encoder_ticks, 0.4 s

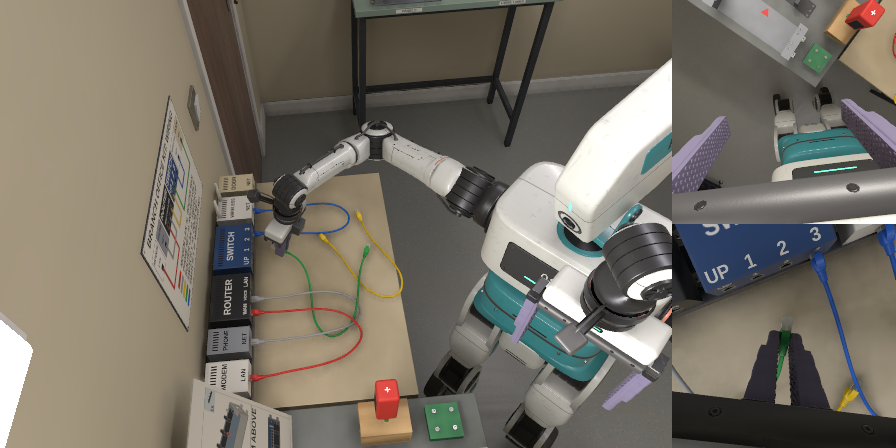R joints -42 73 52 107 68 -98 73, 322 -597 957, 7 -20 -98, -95 -31 0, 12. L joints 163 7 -130 62 -19 111 -139, 361 90 1378, 0 0 -100, 0 -100 0, 128. Torso joints 394. Base. Camera 764 76 2075, -42 -44 -79, -69 73 -4
1569,2878,2636,3262,2826,935,2879,12,3906,2131,567,2758,1837,3311,467,128,394,0,0,2048

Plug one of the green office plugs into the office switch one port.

1544,2812,2716,3278,2819,996,2463,0,3905,2129,567,2752,1837,3315,466,128,392,0,0,2048
